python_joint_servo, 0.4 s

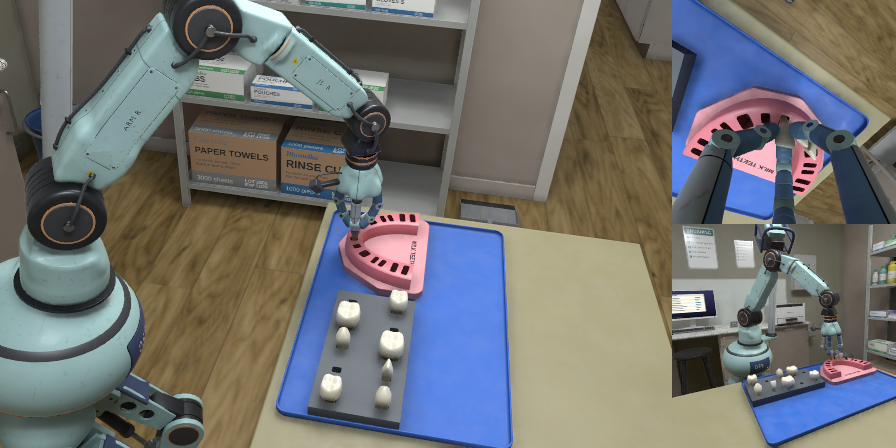R joints -14 24 99 0 47 -61, 473 132 85, 1 5 -100, 26 96 5, 12, tips 0 -14 146, 13 8 146, -12 7 147. Torso joints 228. Base. Camera 246 -971 905, 13 80 -59, 99 -13 5
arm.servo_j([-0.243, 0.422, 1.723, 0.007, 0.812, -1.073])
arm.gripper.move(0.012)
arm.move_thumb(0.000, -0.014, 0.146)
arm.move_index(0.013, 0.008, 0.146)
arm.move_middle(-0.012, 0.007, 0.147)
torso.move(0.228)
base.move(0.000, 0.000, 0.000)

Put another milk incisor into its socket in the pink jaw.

arm.servo_j([-0.242, 0.458, 1.735, 0.007, 0.765, -1.075])
arm.gripper.move(0.000)
arm.move_thumb(0.000, 0.001, 0.138)
arm.move_index(-0.007, -0.005, 0.133)
arm.move_middle(0.008, -0.004, 0.133)
